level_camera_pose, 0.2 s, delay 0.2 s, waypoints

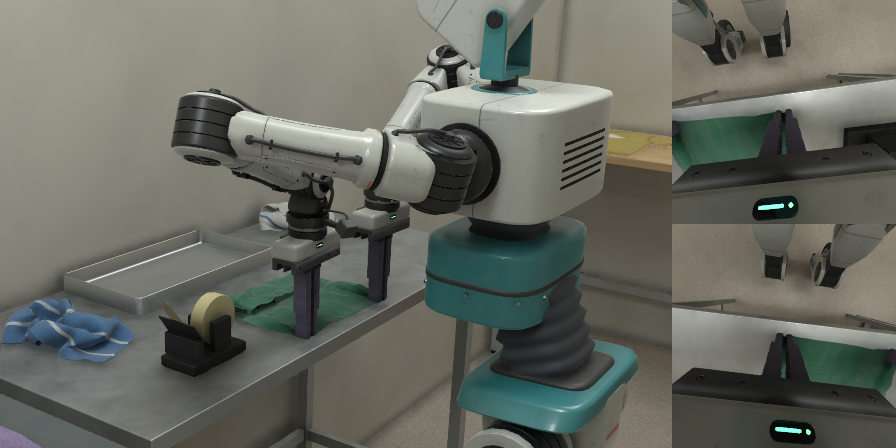R 97 613 1650, 0 100 -1, -57 -1 -82, 7. L -29 613 1471, 1 100 1, -55 1 -84, 7. Base. Camera 1446, 1 28 96, 100 -3 0
R524653663500600499443499418007 L493653618501600501445501416007 B500500500

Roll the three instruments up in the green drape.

R523648664492599485430484430007 L492649618511598514462517409008
